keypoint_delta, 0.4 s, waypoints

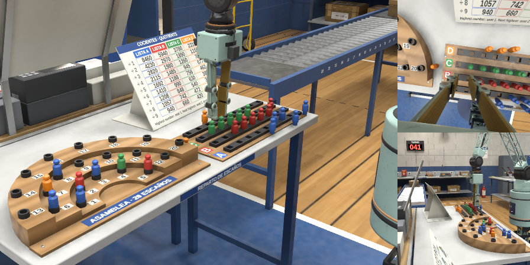R 58 534 1456, -2 100 -1, 64 2 77, 34. Base. Camera 1487, 0 39 92, 100 0 0

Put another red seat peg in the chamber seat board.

R557515542504502503504500503 B500500500
